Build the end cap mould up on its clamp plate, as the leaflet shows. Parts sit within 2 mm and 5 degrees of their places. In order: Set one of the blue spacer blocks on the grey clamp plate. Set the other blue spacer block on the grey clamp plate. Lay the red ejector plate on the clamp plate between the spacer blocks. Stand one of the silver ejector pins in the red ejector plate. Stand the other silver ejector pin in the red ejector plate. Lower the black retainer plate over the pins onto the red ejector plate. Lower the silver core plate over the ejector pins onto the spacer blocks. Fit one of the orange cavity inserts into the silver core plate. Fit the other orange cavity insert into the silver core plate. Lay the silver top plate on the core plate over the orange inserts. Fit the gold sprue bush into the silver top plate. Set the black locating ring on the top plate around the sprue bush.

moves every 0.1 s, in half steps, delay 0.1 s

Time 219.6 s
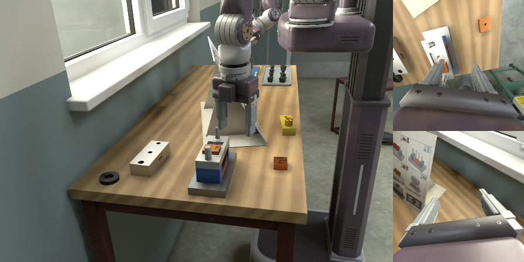C525 R531570613420544460445471578094e574476646 L520586435503600503577500436066e533463450

L562530508505560491500
L562530508505560491500
L559532509506558489500e501526478
L557532513504556488500e498528486
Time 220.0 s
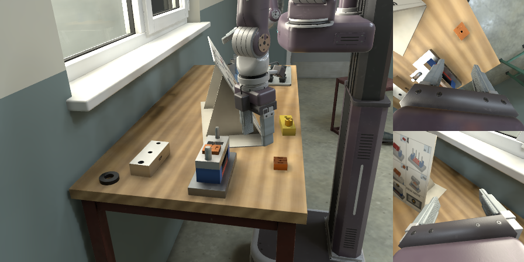C525 R531570613420544460445471578094e574476646 L533593436509599505543501410066e536467445

L556534517502556486500
L553536522500554486500
L547536526500548488500
L540536529500542490500
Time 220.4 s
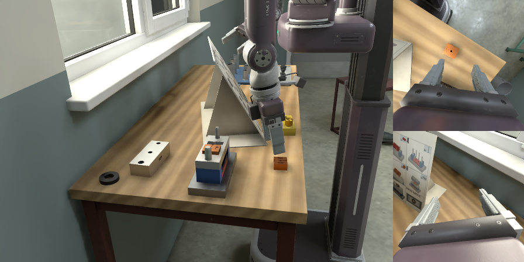C525 R531570613420544460445471578094e574476646 L544600440520598502505501400066e537474444

L532534529498536490500
L522530528497528491500
L513518518499516496500
hold
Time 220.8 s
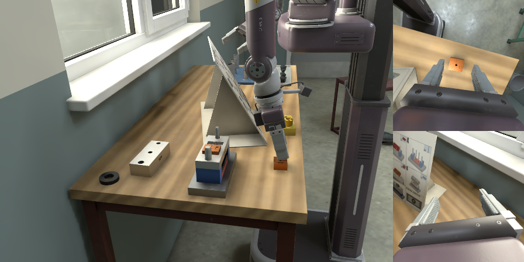C525 R531570614420544460445471578094e574476646 L550607446526597496482500402066e537482451

hold
hold
L502516500
L502532500
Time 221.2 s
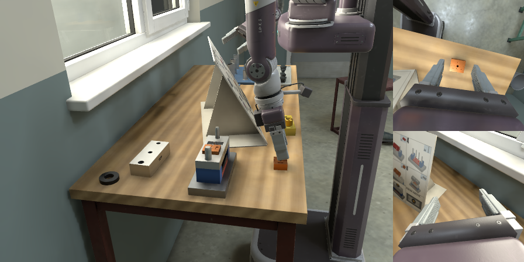C525 R531570613420544460445471578094e574476646 L550608446526597495481500402066e538482452

L502534500
L500528500
L502516502
L500504500
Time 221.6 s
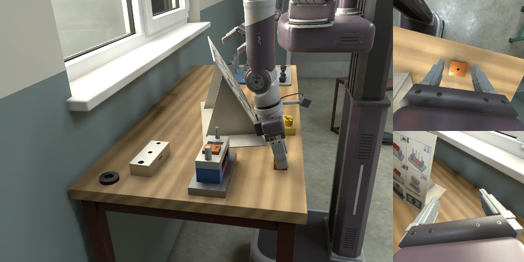C525 R531570613420544460445471578094e574476646 L550615446526597496481501402066e537489451

hold
L500498500500498500460
L502500500500500500460
L502500500500500500460
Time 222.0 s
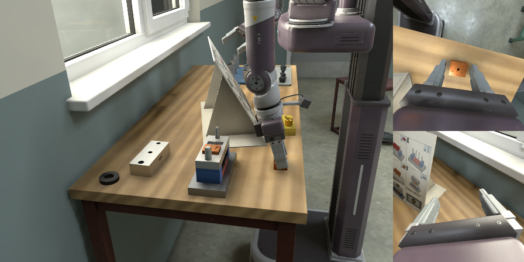C525 R531570614420544460445471578094e574476646 L550615447526597496482500402057e537490451

L502500500500500500490
L502496500500500500490
L500486500500500500490
L500474500
L500464500
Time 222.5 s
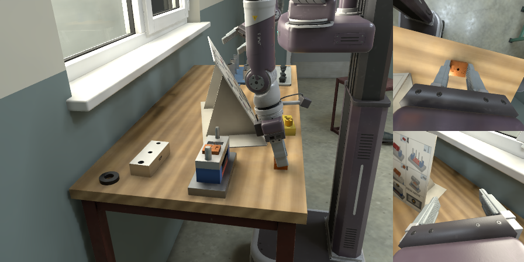C525 R531571613420544460445471578094e574476646 L550615447526597496482500402040e537489451

L502462500
L502474500
hold
hold
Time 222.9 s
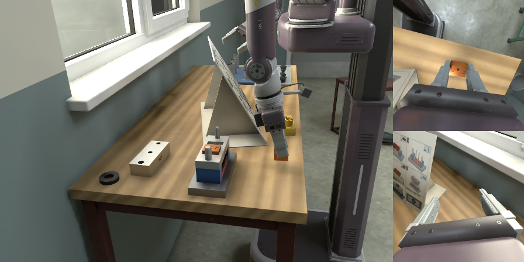C525 R531570614420544460445471578094e574476646 L550607447526597496482500402040e538482452

hold
hold
hold
L483488491500514500500
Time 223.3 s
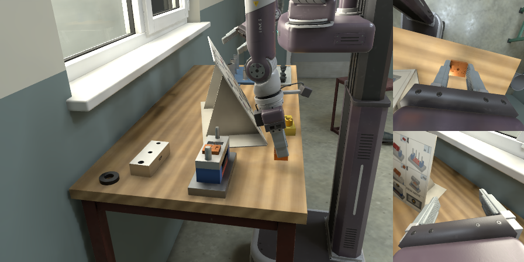C525 R531570613420544460445471578094e574476646 L550608446526597496482500402040e538482452

L464476482500530500500
L454466481500544500500
L454462483500550498500
L454458485498556498500
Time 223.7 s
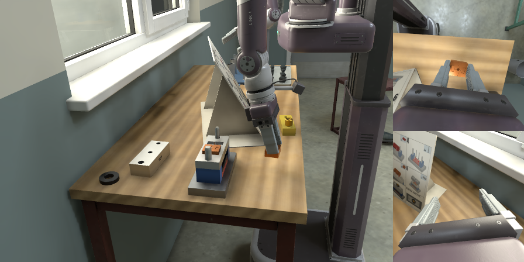C525 R531570613420544460445471578094e574476646 L543603443524597490460501409040e534479453

L455458487498558500500
L457458487500558500500
L457462489500558500500
L455466491500558500500
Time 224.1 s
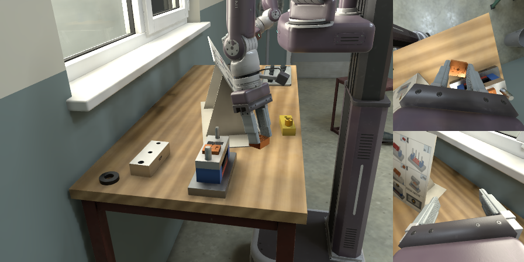C525 R531571614420544460445471578094e574476646 L533594440519596481426501433040e531471458

L453468493500560500500
L451472492500558500500
L446476494502558502500
L443480499502556502500
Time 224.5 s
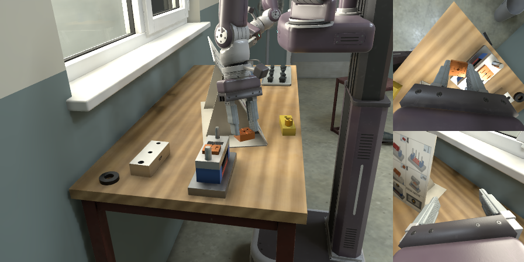C525 R531571613420544460445471578094e574476646 L523589438509596474405501470040e530466462

L441486501500554502500
L442496507500550500500
L448506512502546500500
L459514516502536500500
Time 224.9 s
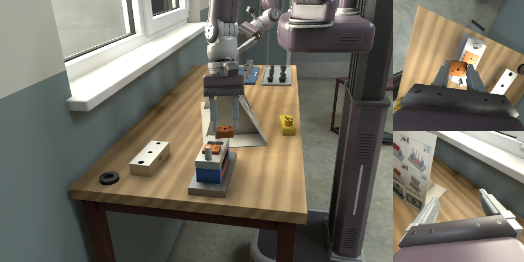C525 R531570614420544460445471578094e574476646 L511587439499597474400501507040e528464464

L471516518502528500500
L484510514500516502500
hold
hold
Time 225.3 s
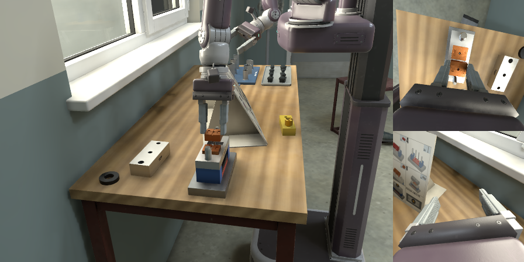C525 R531571613420544460445471578094e574476646 L505590442494597475403500525040e525467466

hold
L504502499502498498500
L504506499
L504510499
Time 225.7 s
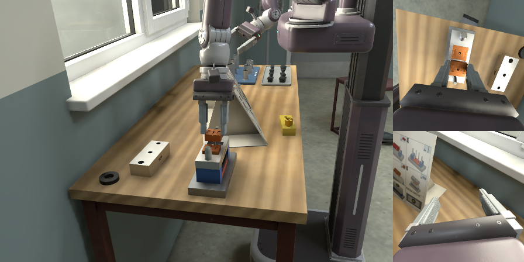C525 R531571614420544460445471578094e574476646 L505591442495597476403501524040e525468466

L502510500
L502508500
L502508500
hold
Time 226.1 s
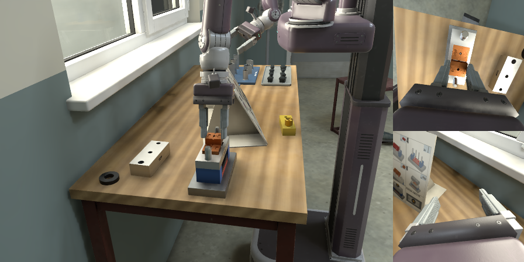C525 R531571613420544460445471578094e574476646 L505593442495597476403501524040e524470465

L504500501
hold
hold
L502502500
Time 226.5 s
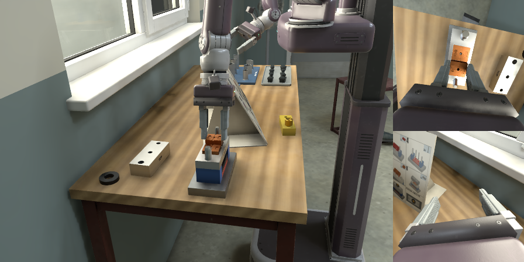C525 R531571613420544460445471578094e574476646 L505594442495597476403501524040e524471465

L502506500
L502510500
L502510500
L502508500
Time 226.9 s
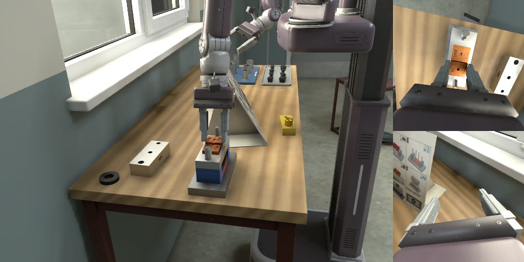C525 R531571613420544460445471578094e574476646 L505596442495597476403501524040e524472465

L502506500
L502504500
hold
hold
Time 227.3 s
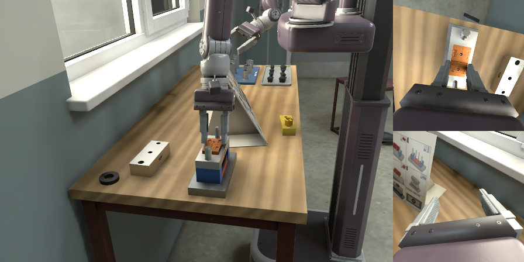C525 R531571614420544460445471578094e574476646 L505597442494597475403500524040e524474465

hold
L502504500502500500514
hold
hold
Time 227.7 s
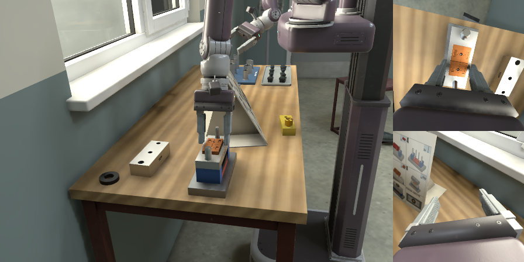C525 R531571614420544460445471578094e574476646 L505597442494597476403500524054e524474465

hold
L502486500
L502466500
L496450501
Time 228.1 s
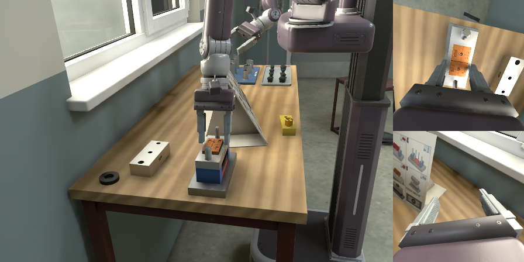C525 R531571613420544460445471578094e574476646 L505596442494597476403500524054e524474465

L489444504498502500500
L466456513496502499530
L435478524496504499500
L412508531494506501500
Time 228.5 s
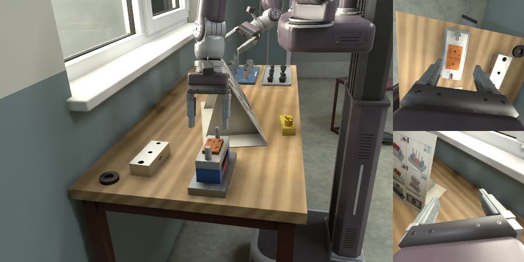C525 R531570614420544460445471578094e574476646 L500586444494597474403501525084e523464467

L402532531491506503500
L400544529491506505500
L400548531493506505500
L408544532495506503500
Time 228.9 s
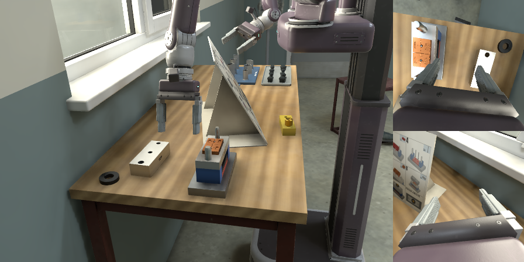C525 R531571614420544460445471578094e574476646 L480593450492595470404501529084e511472474

L418538532
L433532530
L447528526
L465520519
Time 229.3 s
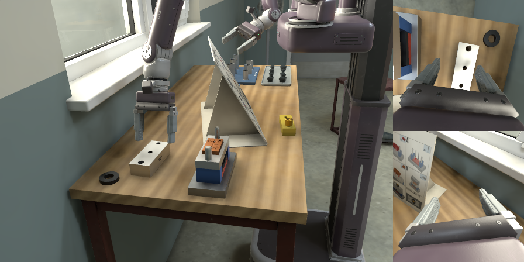C525 R531571614420544460445471578094e574476646 L464601456491594468405502530084e502484481

L485510508500500502500
hold
hold
hold
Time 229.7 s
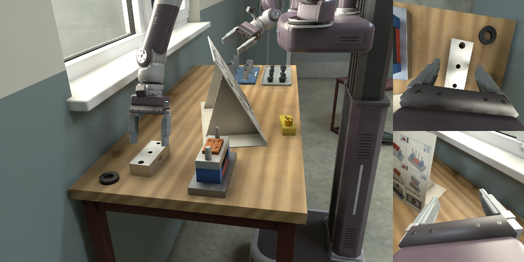C525 R531571614420544460445471578094e574476646 L461603458491594468405501530084e501488483

L498516500500500502500
L498532500
L500538498500500502500
L500532498
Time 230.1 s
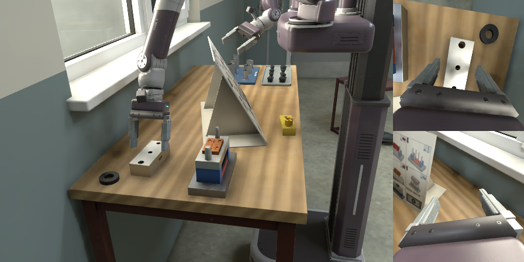C525 R531571614420544460445471578094e574476646 L461607458490594468405500530084e500492483

L502530500
L500524500
L502514500
hold
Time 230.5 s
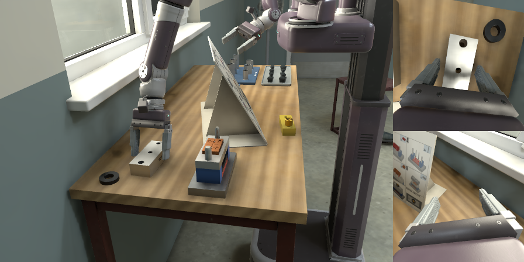C525 R531571614420544460445471578094e574476646 L461614458490594468405500530084e499498482

hold
hold
L502500500500500500460
L502500500500500500460
L502498500500500500460
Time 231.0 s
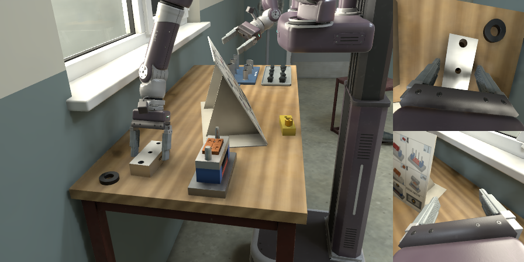C525 R531571614420544460445471578094e574476646 L461614458490594468405500530075e499498482

L502498500500502502490
L502496500500502502490
L502486498500500500490
L502474498
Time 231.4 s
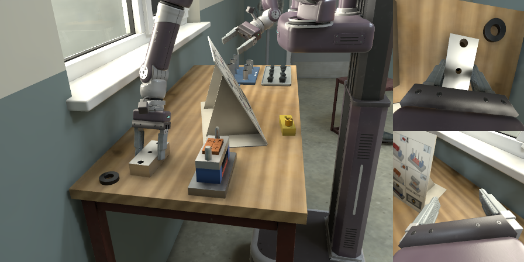C525 R531571614420544460445471578094e574476646 L461614458489594468405499531058e499498482

L500458500
L502452500
L502450502
L504458501
